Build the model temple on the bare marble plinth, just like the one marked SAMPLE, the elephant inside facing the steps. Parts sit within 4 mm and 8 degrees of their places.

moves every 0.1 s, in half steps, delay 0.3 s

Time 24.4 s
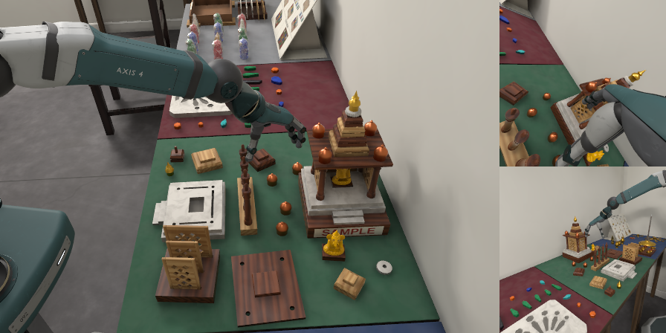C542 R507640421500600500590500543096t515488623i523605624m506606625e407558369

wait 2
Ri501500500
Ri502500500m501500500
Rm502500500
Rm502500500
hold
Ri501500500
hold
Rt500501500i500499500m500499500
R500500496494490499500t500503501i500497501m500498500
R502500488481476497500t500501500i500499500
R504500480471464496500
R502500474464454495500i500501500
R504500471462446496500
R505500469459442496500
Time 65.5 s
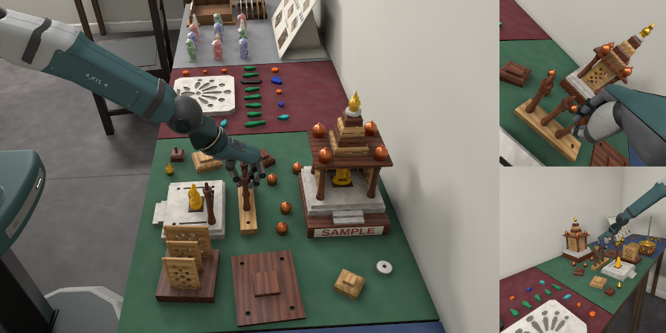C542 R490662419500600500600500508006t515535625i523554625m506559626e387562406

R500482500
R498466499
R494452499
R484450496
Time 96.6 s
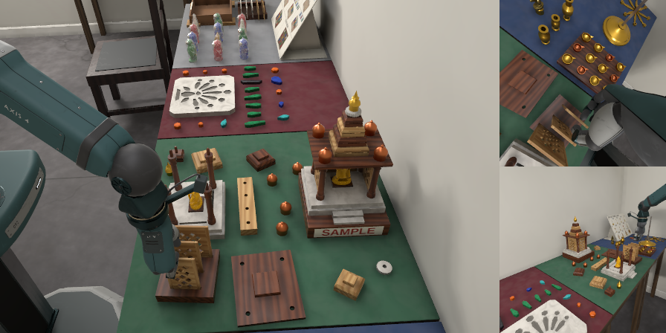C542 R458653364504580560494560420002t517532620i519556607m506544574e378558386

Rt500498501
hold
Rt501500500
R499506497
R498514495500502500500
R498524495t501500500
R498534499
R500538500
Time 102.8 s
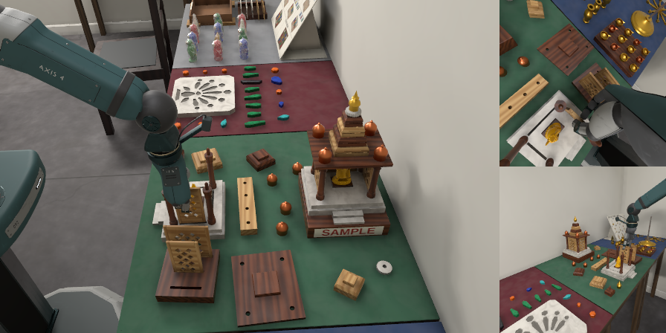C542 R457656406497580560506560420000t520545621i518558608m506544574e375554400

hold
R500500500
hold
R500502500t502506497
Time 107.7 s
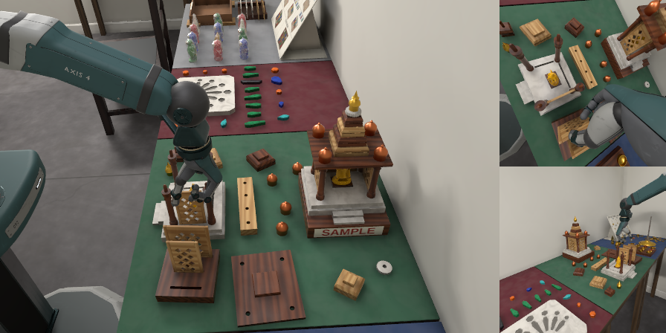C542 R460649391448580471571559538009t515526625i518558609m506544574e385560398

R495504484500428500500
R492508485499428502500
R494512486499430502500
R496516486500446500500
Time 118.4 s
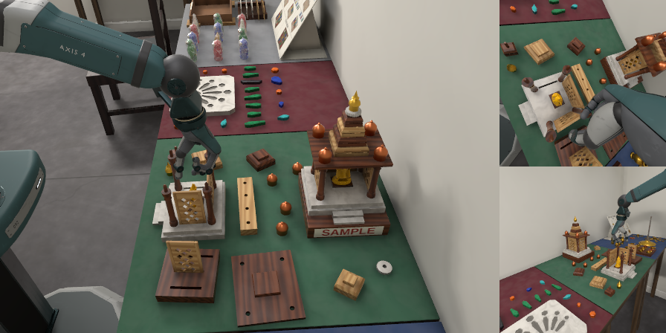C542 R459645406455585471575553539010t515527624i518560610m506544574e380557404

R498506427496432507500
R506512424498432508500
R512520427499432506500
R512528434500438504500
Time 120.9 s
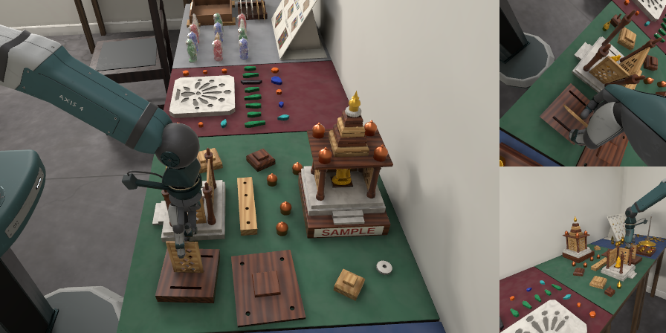C542 R459662372496580440505560580008t515529624i518560610m506544574e386561393

Rt502510497
Rt502509497
Rt502510496
Rt502508497i500499499
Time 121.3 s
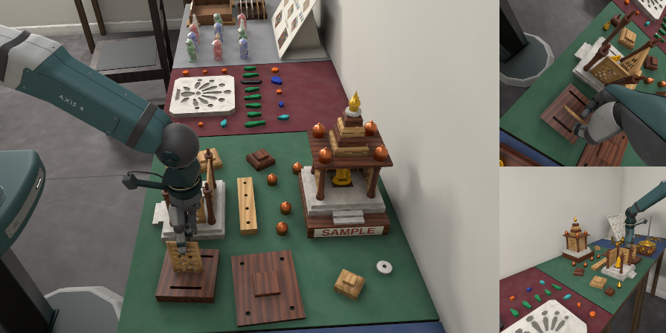C542 R459662372496580440505560580000t516542621i518560610m506544574e386561393

Rt500507497
Rt499507497
hold
R500498500t498506498
R500482500
R500464500
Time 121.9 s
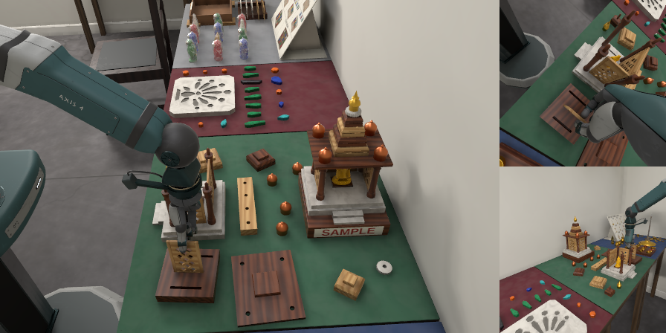C542 R459662372496580440505560580000t516546620i518561610m506544574e386561394

R500452500
R500444500
R502426505500502500500
R504410514500504500500
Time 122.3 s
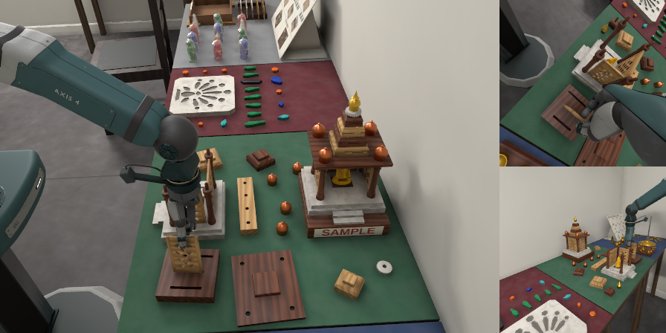C542 R459657372496580440505560580000t515547620i518562610m506544574e385560394

R508404527
R511410540
R512420554
R512430567500498500500
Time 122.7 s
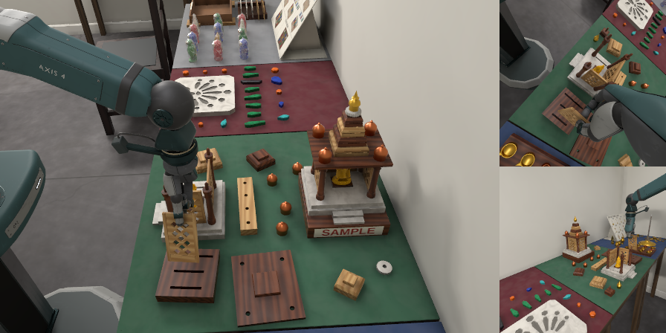C542 R460640374496580440506560580000t514547620i517562611m506544574e380557395

R513446582500494500500
R510460592500492500500
R508474600500490500500
R504484604500490500500
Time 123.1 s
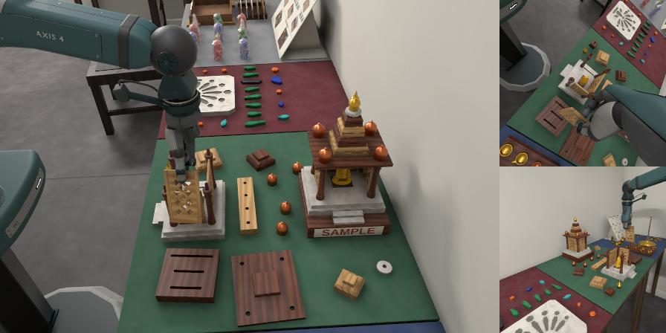C542 R462624386497580440506560580000t514547620i517562611m506544574e378556399

R498492606500490500500
R493496607500490500500
R488498604500490500500
R485500605500490500500
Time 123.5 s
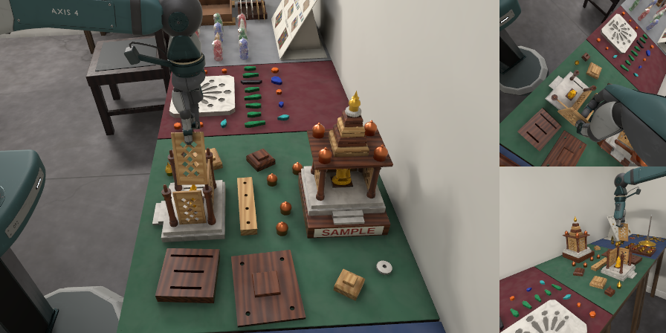C542 R464619408501580440500560580000t514547620i517562611m506544574e379556405

R481504601500490500500
R479508595500490500500
R480526576
R484548555
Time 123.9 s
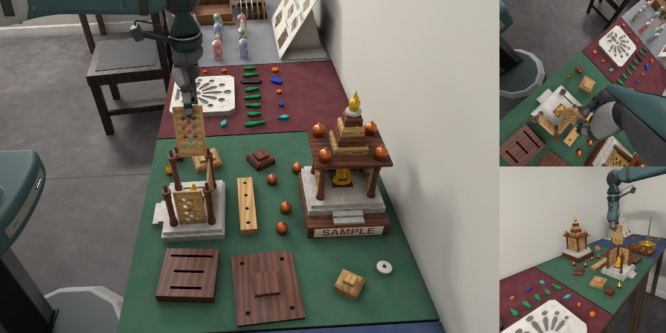C542 R461618430505580440494560580000t514547620i517562611m506544574e378557413

R491574529500504500500
R498590512500508500500
R501598503500510500500
R500596500501510498500
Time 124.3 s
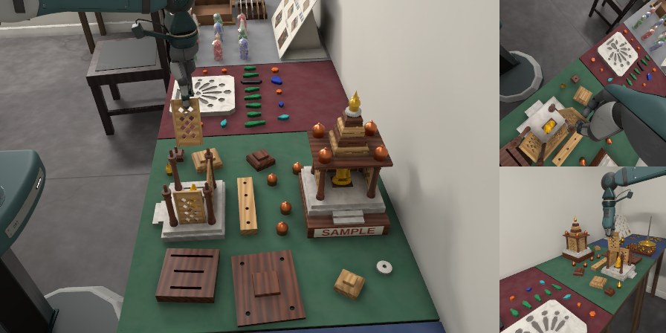C542 R457626445507580440491560579000t514547620i517562611m506544574e378558418

R500578500
R500552500
R500528500
hold
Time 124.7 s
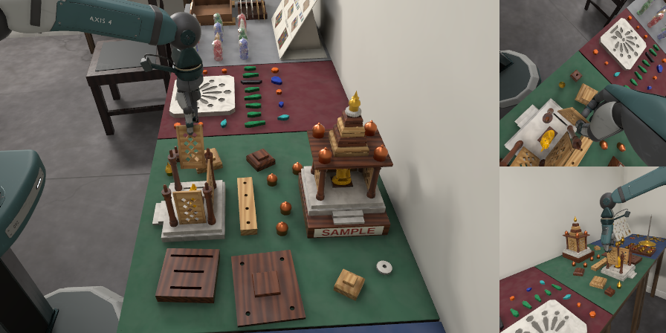C542 R457646446503580440497560580000t514547620i517562611m506544574e382560420

hold
hold
R499506486
R499512472501502498500
R499518472
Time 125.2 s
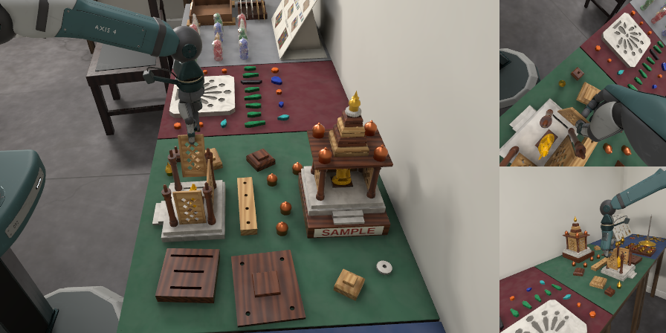C542 R457651446503580440497560580000t514547620i517562611m506544574e383561421

R499520481
hold
R501504498
R500500500
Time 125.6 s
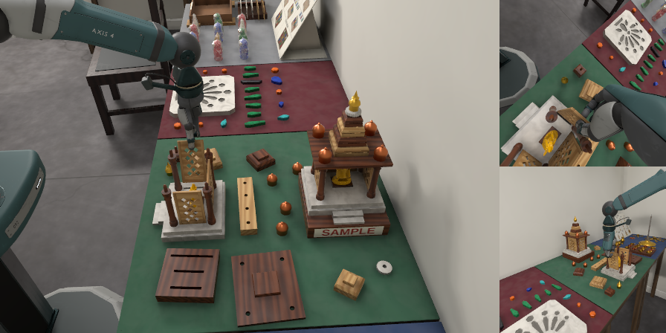C542 R457653442503580440498560580000t514547620i517562610m506544574e383561419

hold
hold
R500500500501502498500
R500502500
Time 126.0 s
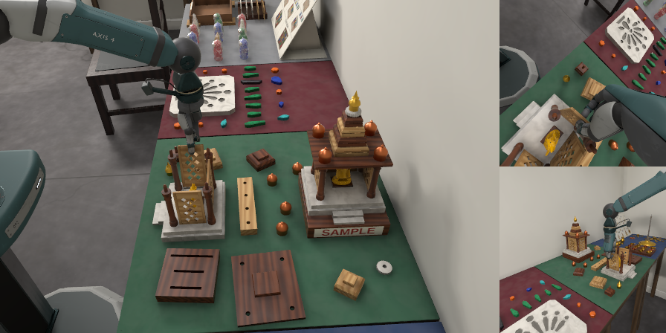C542 R457655441503580440498560580000t514547620i517562611m506544574e383561419

R498510499
R498516499
hold
hold
R500500500
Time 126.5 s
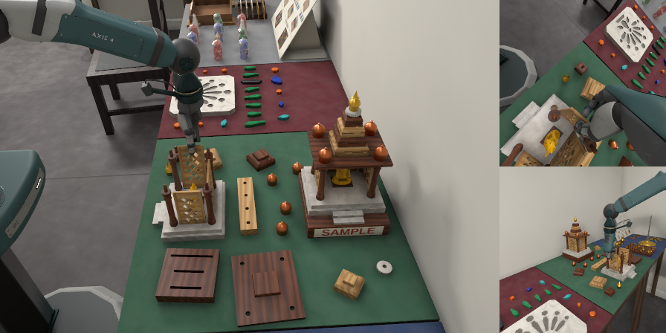C542 R457656440503580441500559580000t514547620i517562611m506544574e383561419

hold
R501500498t502505498
R500500491t502503499i500498499
R500502482
R501504478500502500500
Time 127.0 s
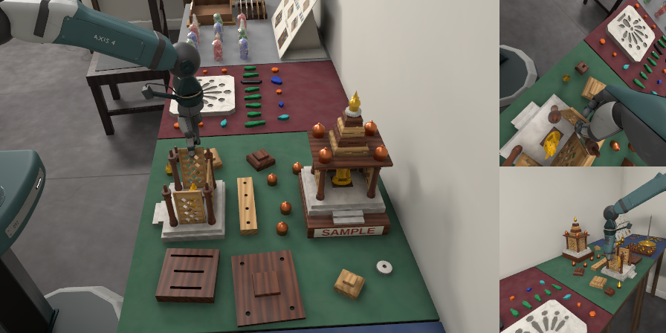C542 R457657440503580441499560580000t514547620i517562611m506544574e384561419

R501506476499502502500
R501506476499502502500
R500506479
hold
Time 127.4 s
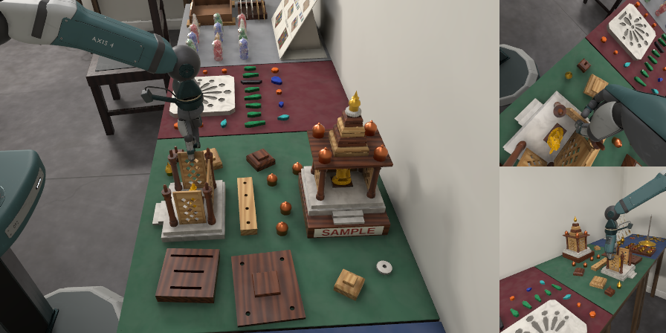C542 R457658437503580440500560580000t515546620i517562610m506544574e384561418

R499502502
hold
hold
hold
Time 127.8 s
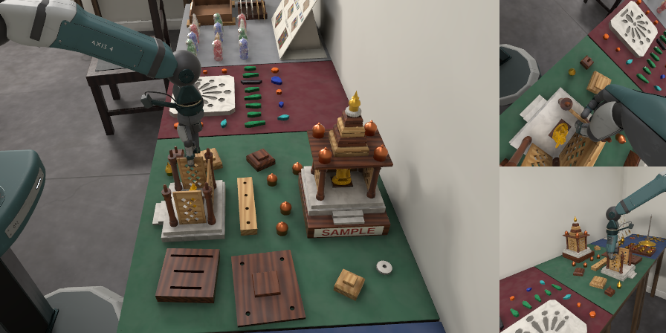C542 R457659434502580440500560580000t515546620i518562610m506544574e384561417

Rt502499500i500499500
Rt501499500i500499500
Ri500501500
Rt500499500i500501500
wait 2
Rt500499500i500499500
